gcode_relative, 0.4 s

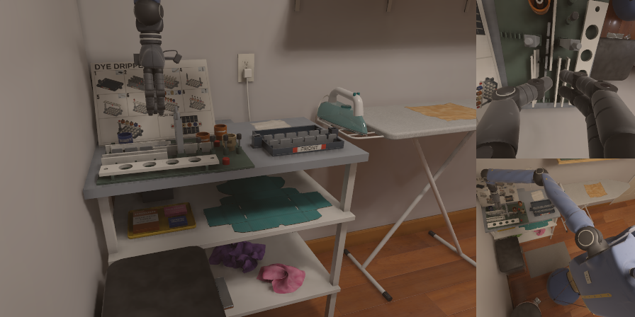R 500 -1003 165, 5 11 -99, 9 99 11, 10, tips 0 -17 176, 15 15 178, -15 16 178. Base. Camera 619 -34 402, -34 -86 -39, -93 37 0

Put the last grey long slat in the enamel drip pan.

G91 G1 X38.3 Y-14.4 Z-61.8 A-3.3 B1.6 C-1.5 S11.3
M100 (thumb) 0.0 -4.2 2.5
M100 (index) 0.0 4.7 1.6
M100 (middle) 0.0 2.8 1.6
